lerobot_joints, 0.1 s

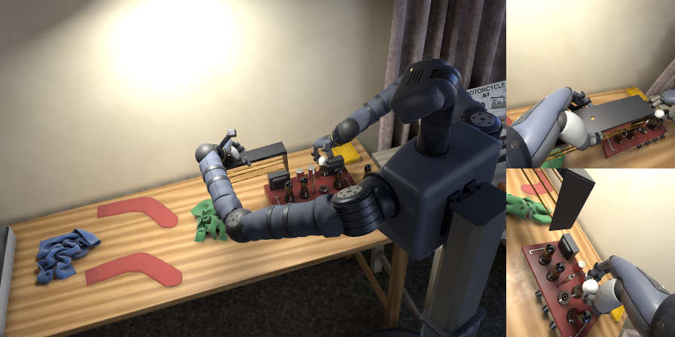R joints 93 29 -122 100 -137 49 -93, 571 -88 211, 0 -1 -100, 98 19 0, 20, tips 15 30 123, 23 65 125, 5 65 124, -10 42 56, -22 42 51. L joints 61 39 -50 64 100 -61 2, 665 189 328, -21 -61 -77, -94 33 0, 49, tips 15 -15 124, 21 -80 125, 4 -78 126, -12 -74 122, -27 -77 109. Torso joints 859. Base. Camera -535 829 1455, 66 -37 -66, -56 -82 -11
{"right_j1.pos": 92.8, "right_j2.pos": 28.9, "right_j3.pos": -121.6, "right_j4.pos": 100.4, "right_j5.pos": -137.5, "right_j6.pos": 49.3, "right_j7.pos": -92.8, "right_grip.pos": 21, "right_thumb_x.pos": 14.8, "right_thumb_y.pos": 29.7, "right_thumb_z.pos": 123.4, "right_index_x.pos": 23.3, "right_index_y.pos": 65.0, "right_index_z.pos": 125.0, "right_middle_x.pos": 5.0, "right_middle_y.pos": 64.6, "right_middle_z.pos": 124.0, "right_ring_x.pos": -9.7, "right_ring_y.pos": 41.9, "right_ring_z.pos": 55.9, "right_little_x.pos": -21.9, "right_little_y.pos": 41.8, "right_little_z.pos": 50.8, "left_j1.pos": 60.5, "left_j2.pos": 38.7, "left_j3.pos": -50.1, "left_j4.pos": 64.4, "left_j5.pos": 99.7, "left_j6.pos": -60.8, "left_j7.pos": 2.2, "left_grip.pos": 51, "left_thumb_x.pos": 15.3, "left_thumb_y.pos": -14.9, "left_thumb_z.pos": 124.5, "left_index_x.pos": 21.2, "left_index_y.pos": -79.9, "left_index_z.pos": 125.4, "left_middle_x.pos": 3.7, "left_middle_y.pos": -77.8, "left_middle_z.pos": 125.7, "left_ring_x.pos": -12.4, "left_ring_y.pos": -74.4, "left_ring_z.pos": 121.6, "left_little_x.pos": -27.4, "left_little_y.pos": -77.1, "left_little_z.pos": 109.1, "t1.pos": 859.0, "forward.pos": 0.0, "left.pos": 0.0, "turn_left.pos": 0.0}

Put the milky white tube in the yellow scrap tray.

{"right_j1.pos": 99.1, "right_j2.pos": 29.8, "right_j3.pos": -123.3, "right_j4.pos": 100.3, "right_j5.pos": -129.5, "right_j6.pos": 47.6, "right_j7.pos": -101.1, "right_grip.pos": 5, "right_thumb_x.pos": 19.8, "right_thumb_y.pos": 67.6, "right_thumb_z.pos": 104.6, "right_index_x.pos": 20.5, "right_index_y.pos": 44.4, "right_index_z.pos": 117.2, "right_middle_x.pos": 5.0, "right_middle_y.pos": 47.7, "right_middle_z.pos": 115.8, "right_ring_x.pos": -10.7, "right_ring_y.pos": 43.7, "right_ring_z.pos": 55.2, "right_little_x.pos": -21.6, "right_little_y.pos": 41.8, "right_little_z.pos": 50.7, "left_j1.pos": 60.5, "left_j2.pos": 38.7, "left_j3.pos": -50.1, "left_j4.pos": 64.5, "left_j5.pos": 99.7, "left_j6.pos": -60.8, "left_j7.pos": 2.2, "left_grip.pos": 35, "left_thumb_x.pos": 16.8, "left_thumb_y.pos": -43.6, "left_thumb_z.pos": 118.3, "left_index_x.pos": 20.8, "left_index_y.pos": -64.2, "left_index_z.pos": 123.1, "left_middle_x.pos": 4.0, "left_middle_y.pos": -69.5, "left_middle_z.pos": 123.9, "left_ring_x.pos": -12.5, "left_ring_y.pos": -74.2, "left_ring_z.pos": 121.6, "left_little_x.pos": -28.0, "left_little_y.pos": -75.1, "left_little_z.pos": 109.7, "t1.pos": 859.7, "forward.pos": -0.2, "left.pos": 0.0, "turn_left.pos": 0.0}
